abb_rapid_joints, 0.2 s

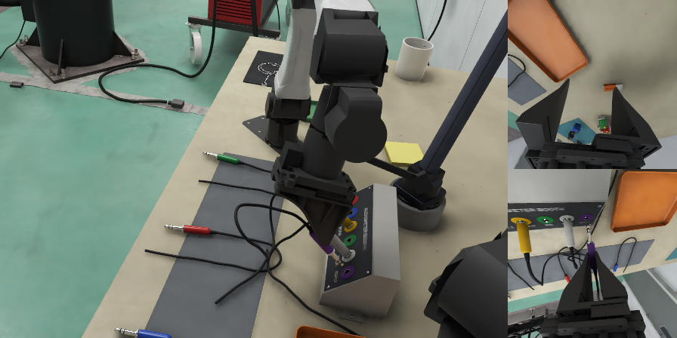R joints 56 14 91 62 102 91, 273 31 114, 30 7 -95, 55 80 23, 12. L joints 1 24 73 82 91 0, 398 298 129, 1 1 -100, 1 100 1, 75. Camera 671 328 582, -52 -60 -61, -80 60 9
T_ROB_R: MoveAbsJ [56.3,13.9,90.8,62.0,102.3,90.5], vmax, fine, tool0;
T_ROB_R: g_MoveTo 11.8;
T_ROB_L: MoveAbsJ [0.7,24.4,72.8,82.2,90.8,0.4], vmax, fine, tool0;
T_ROB_L: g_MoveTo 75.0;

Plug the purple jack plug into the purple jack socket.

T_ROB_R: MoveAbsJ [56.9,14.3,90.9,61.7,102.4,91.1], vmax, fine, tool0;
T_ROB_R: g_MoveTo 1.8;
